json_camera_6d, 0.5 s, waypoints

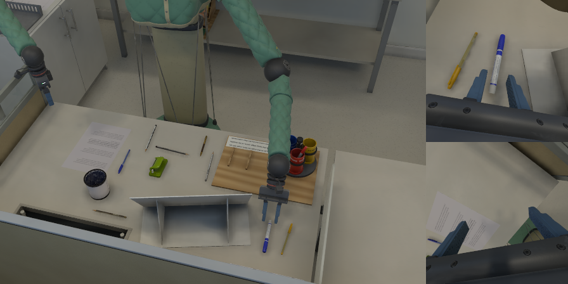R -733 -208 2019, 3 69 72, -48 -62 62, 110. L 218 294 1744, -14 99 9, -97 -16 19, 36. Base. Camera 1519, -3 -69 -72
{"right": {"position": [-0.733, -0.208, 2.019], "rotation": [-0.876, 0.366, -0.313, -0.481, -0.624, 0.616], "gripper": 0.110}, "left": {"position": [0.218, 0.294, 1.744], "rotation": [-0.200, 0.065, -0.978, -0.970, -0.157, 0.188], "gripper": 0.036}, "base": [0.000, 0.000, 0.000]}

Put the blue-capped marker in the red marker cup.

{"right": {"position": [-0.733, -0.207, 2.018], "rotation": [-0.876, 0.367, -0.312, -0.481, -0.624, 0.616], "gripper": 0.110}, "left": {"position": [0.219, 0.314, 1.767], "rotation": [-0.200, 0.066, -0.978, -0.970, -0.156, 0.188], "gripper": 0.000}, "base": [0.000, 0.000, 0.000]}
